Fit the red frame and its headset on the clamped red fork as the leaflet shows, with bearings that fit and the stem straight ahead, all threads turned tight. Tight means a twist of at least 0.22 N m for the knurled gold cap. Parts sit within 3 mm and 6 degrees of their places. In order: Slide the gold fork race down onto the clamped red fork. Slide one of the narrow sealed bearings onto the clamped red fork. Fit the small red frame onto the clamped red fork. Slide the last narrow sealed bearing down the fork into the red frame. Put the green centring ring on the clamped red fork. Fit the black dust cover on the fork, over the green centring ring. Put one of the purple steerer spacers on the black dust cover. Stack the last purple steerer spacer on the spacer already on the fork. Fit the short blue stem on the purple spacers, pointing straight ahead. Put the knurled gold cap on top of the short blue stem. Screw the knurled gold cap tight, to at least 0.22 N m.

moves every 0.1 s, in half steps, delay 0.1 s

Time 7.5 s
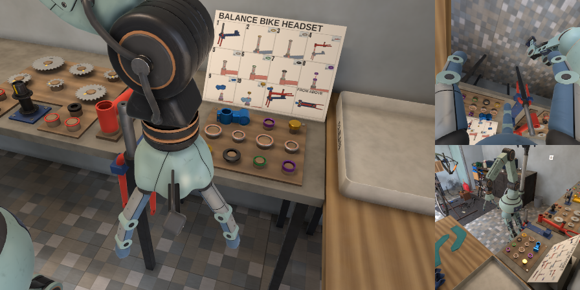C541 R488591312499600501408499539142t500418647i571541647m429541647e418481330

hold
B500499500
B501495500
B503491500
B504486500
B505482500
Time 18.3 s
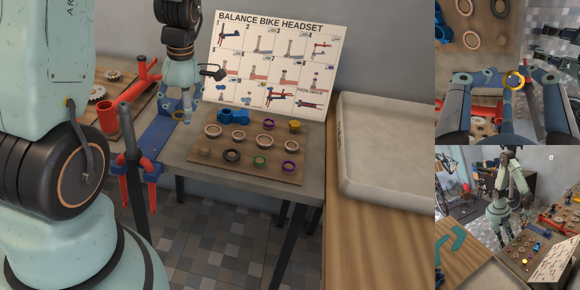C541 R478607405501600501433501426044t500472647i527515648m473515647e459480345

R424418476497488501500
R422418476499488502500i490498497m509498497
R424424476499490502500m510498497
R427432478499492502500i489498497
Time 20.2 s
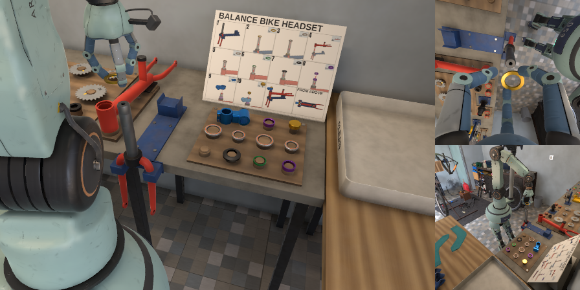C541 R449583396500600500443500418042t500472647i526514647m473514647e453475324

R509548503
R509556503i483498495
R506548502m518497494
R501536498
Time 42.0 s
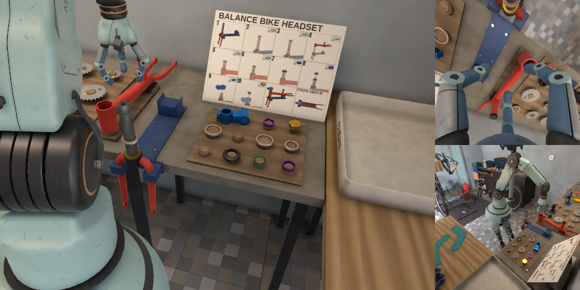C541 R441603434499600496403500524065t500459647i535521646m465521646e449489367

R476546604499500502500
R478548604499500502500
R479552600
R479554594500500500500
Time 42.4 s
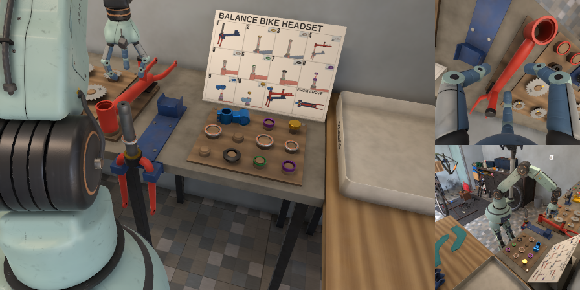C541 R437612455499600494403500524065t500459647i535521646m465521646e446502382

R481554576
R486552554
R494542530
R499530510
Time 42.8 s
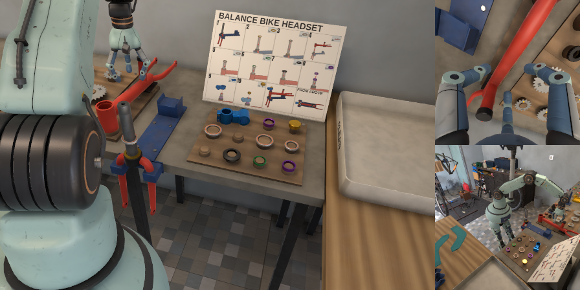C541 R433624470499600493403500524065t500459647i535521646m465521646e443522397

R499516502
hold
hold
hold
hold
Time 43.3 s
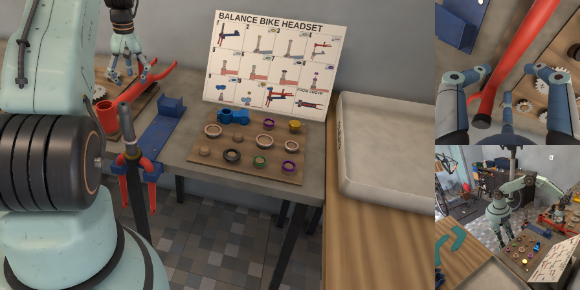C541 R433626470499600494403500524065t500459647i535521646m465521646e443523398

hold
hold
R501500498
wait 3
R502512501500502500500
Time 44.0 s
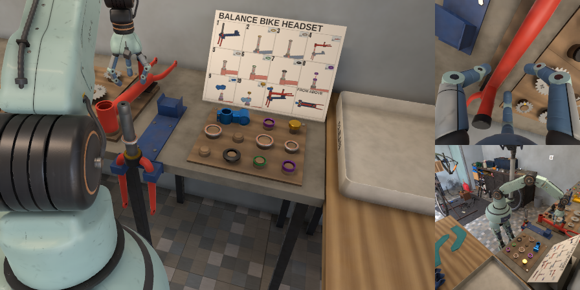C541 R433626470499600494403500524065t500459647i535521646m465521646e443522397

R501526503
R501534503499502502500
R502538501
R502536501
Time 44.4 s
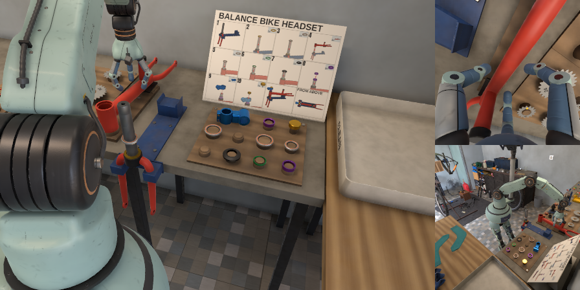C541 R434633470498600494403499526065t500459647i535521646m465521646e444526399

R502536501
R500530500
R500522500
R500512500
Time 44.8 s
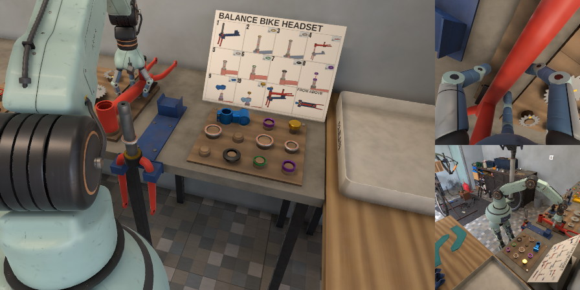C541 R434639470498600494403500526065t500459647i535521646m465521646e443529401

hold
R500500500
Rt500512500i490494500m510494500
hold
Rt500512500i490494500m510494500
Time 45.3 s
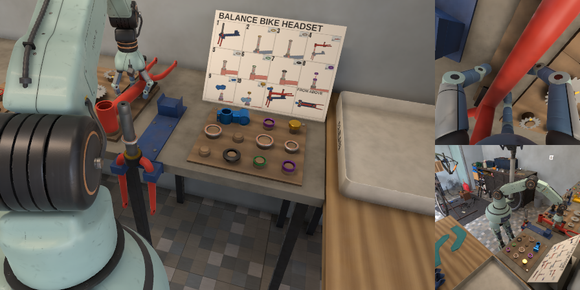C541 R434640470498600494403499526054t500466647i531518646m469518646e443530401

Rt500512500i490494500m510494500
Rt500505500i491495500m509495500
Rt500499500i496497500m504497500
Rt500503499i499499499m501498499
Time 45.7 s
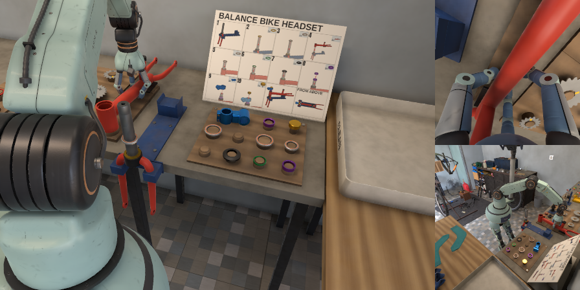C541 R434640470498600494403499526034t500474647i520513647m479514647e443530401

Rt500508497i495496497m505495497
Rt500512496i491494495m510493495
Rt500513495i488492494m512491494
Ri490492495
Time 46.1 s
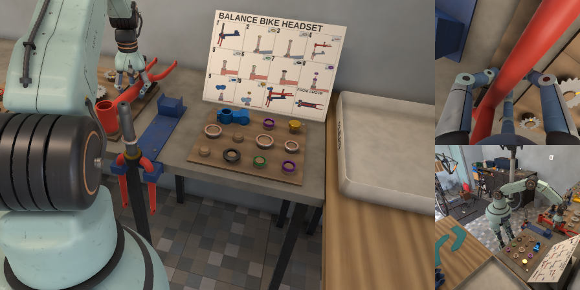C541 R434640470498600494403500526029t500476647i517512645m482513646e443531401

hold
hold
hold
hold
R500492500
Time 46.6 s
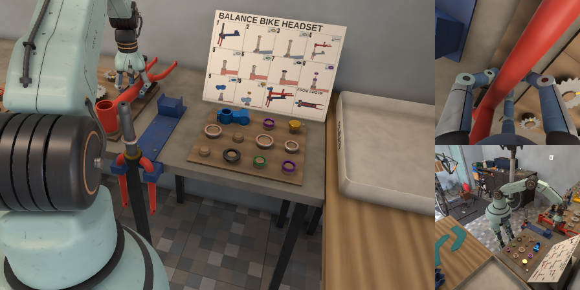C541 R434640470498600494403500526025t500476647i514512644m485512645e443531401

hold
hold
hold
R500474500
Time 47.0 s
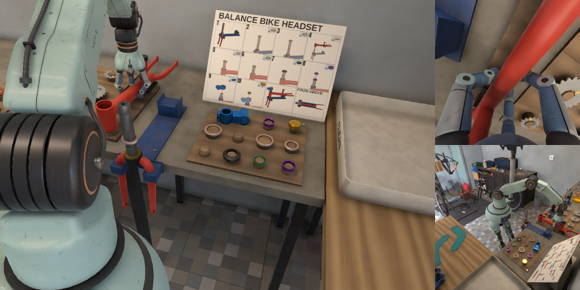C541 R434640470498600494403499526024t500476647i514512644m486512645e443530401

R503450499
R504424495
R508404488
R516398478499500497500
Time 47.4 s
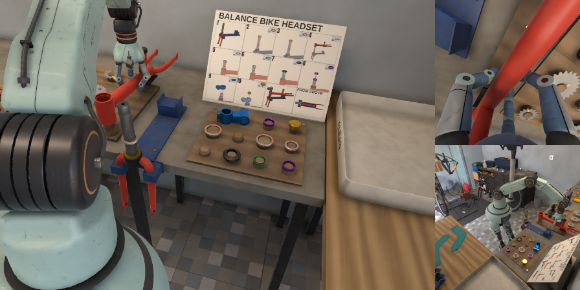C541 R434631470498600494403499526024t500476647i514512644m486512645e444525399

R526402467
R531412458
R537416451501500498500
R540422444
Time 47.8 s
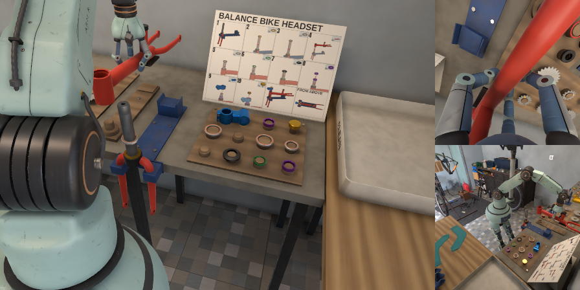C541 R439610463499600494403500526024t500476647i514512644m486512645e447510389

R541426440499500497500
R546432439
R549436436499500497500
R550448434
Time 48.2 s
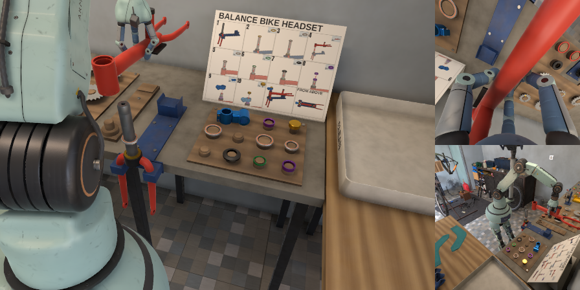C541 R449593448500600495403501526024t500476647i513512644m486512645e452492371

R544462437
R531486458
R515508480
R506510496
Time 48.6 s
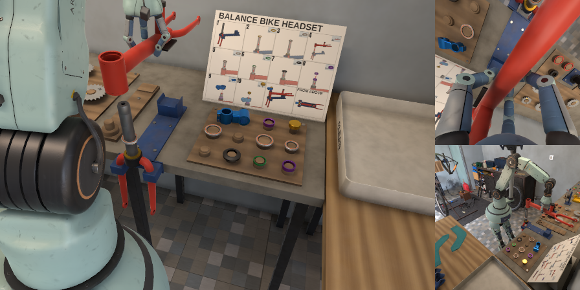C541 R457588437500600495403502526024t500476647i513512644m486512644e454487363

R500502500
hold
hold
hold
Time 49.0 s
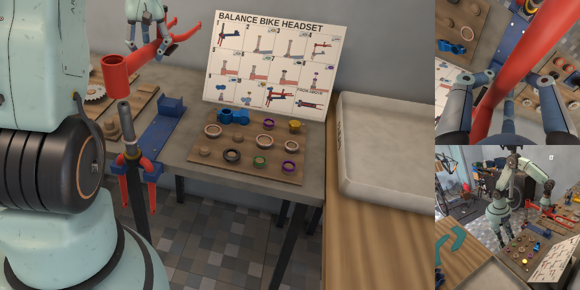C541 R458589437500600494403502526024t500476647i513512644m486512644e454487363

hold
R500498500
hold
hold
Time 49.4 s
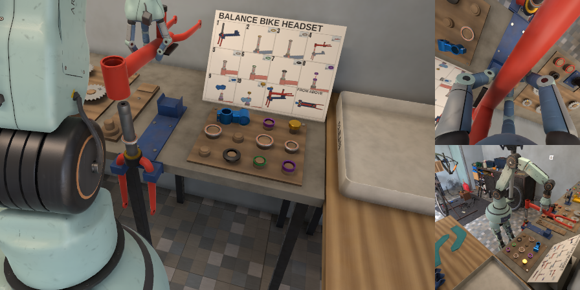C541 R458590437500600494403502526024t500476647i513512644m486512644e454487363

hold
R501506498497498495500
R501518498496496494500
R501524498
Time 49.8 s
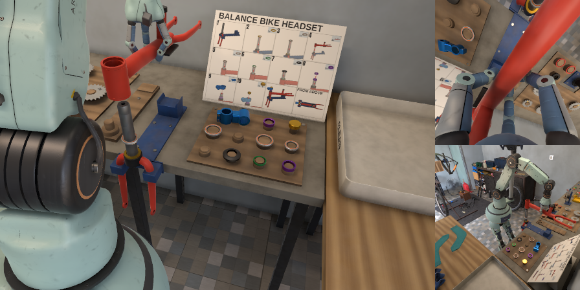C541 R458591436503600493403504525024t500476647i513512644m486512644e454488365

R501524498499500497500
R501524498
R498524499
R500522500
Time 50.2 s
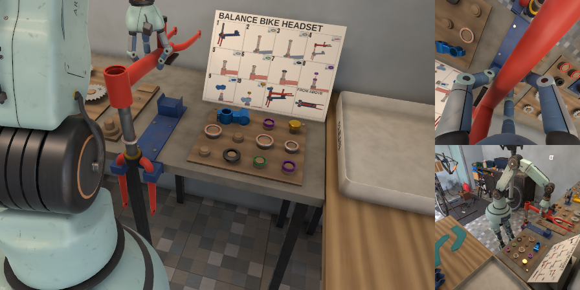C541 R458598436504600492403506524024t500476647i513512644m486512644e454490368

R500516500
R501506498
hold
hold
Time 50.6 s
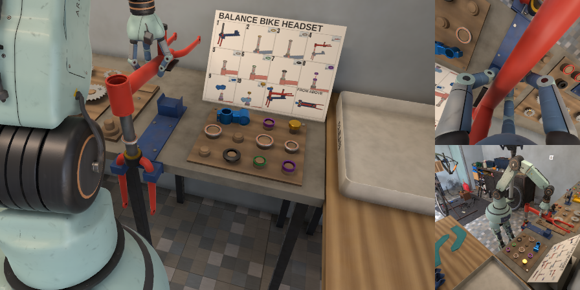C541 R458601436504600492403506524024t500476647i513512644m486512644e454491369

hold
R500510500
R500524500
R500538500
